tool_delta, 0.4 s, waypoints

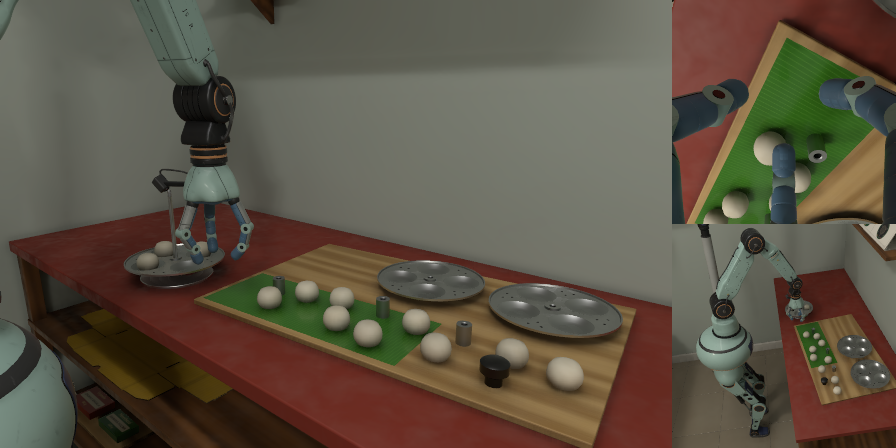R -209 261 801, -1 100 0, 63 0 78, 54, tips 0 -35 147, 30 17 147, -31 18 146. Base. Camera 362, 0 26 97, 100 1 0

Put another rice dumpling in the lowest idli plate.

R409534517500499497501t500500500i500500500m500500500
